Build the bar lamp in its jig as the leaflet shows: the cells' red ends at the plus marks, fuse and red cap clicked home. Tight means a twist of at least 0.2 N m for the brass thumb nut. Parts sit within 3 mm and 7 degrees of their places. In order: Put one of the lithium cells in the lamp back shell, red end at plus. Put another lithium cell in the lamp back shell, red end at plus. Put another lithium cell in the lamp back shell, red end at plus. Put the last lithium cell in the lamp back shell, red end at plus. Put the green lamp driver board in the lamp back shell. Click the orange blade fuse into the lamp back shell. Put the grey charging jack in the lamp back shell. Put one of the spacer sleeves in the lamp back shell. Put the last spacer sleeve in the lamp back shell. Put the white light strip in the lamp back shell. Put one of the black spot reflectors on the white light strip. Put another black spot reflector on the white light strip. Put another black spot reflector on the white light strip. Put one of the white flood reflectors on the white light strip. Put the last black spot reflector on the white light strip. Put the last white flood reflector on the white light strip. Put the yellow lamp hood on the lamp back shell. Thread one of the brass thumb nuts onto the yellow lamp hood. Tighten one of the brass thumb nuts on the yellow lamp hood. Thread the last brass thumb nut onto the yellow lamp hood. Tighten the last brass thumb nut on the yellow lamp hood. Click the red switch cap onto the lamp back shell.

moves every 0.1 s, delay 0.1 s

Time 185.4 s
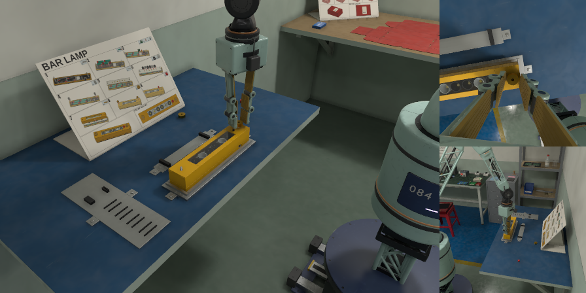C534 R515631481500600500578500563033e573444471

R500500500500461500500
R500500500500462500500
R500500500500462500500
R500500500500461500500
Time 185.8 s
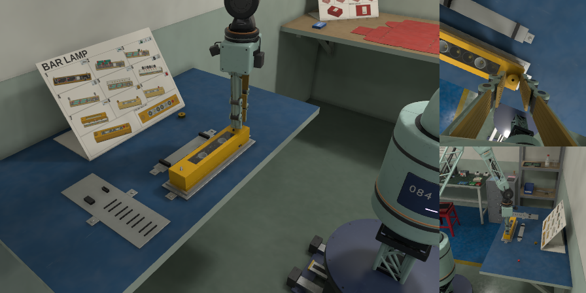C534 R514631481500600500528500596033e573444471

R500500500500461500500
R500500500500460500500
R500500500500460500500
R500500500500460500500
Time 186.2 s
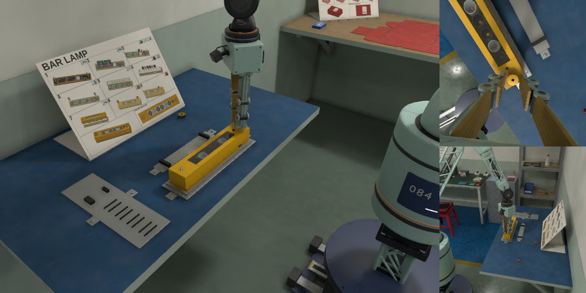C534 R515631481500600500475500597033e573444471

R500500500500460500500
R500500500500460500500
R500500500500460500500
R500500500499460500500
